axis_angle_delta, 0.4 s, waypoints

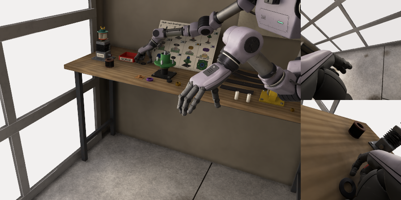R 497 -683 1, 2 0 -100, 98 -17 2, 30, tips 15 16 109, 24 77 110, 5 44 74, -11 40 66, -27 38 59. L 593 425 255, 0 0 -100, -100 0 0, 96, tips 15 12 123, 26 -105 124, 5 -106 125, -16 -106 122, -40 -102 103. Base. Camera 941 1120 644, -24 -86 -44, -97 25 4

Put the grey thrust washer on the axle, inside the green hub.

right position: 0.0 0.0 -0.4; gripper: 2.6; thumb: 0.0 0.3 0.0; index: 0.0 -0.4 0.0; middle: 0.0 0.0 0.0; ring: 0.0 0.0 0.0; little: 0.0 0.0 0.0
left position: 0.0 0.0 0.0
base: 0.0 0.0 0.0
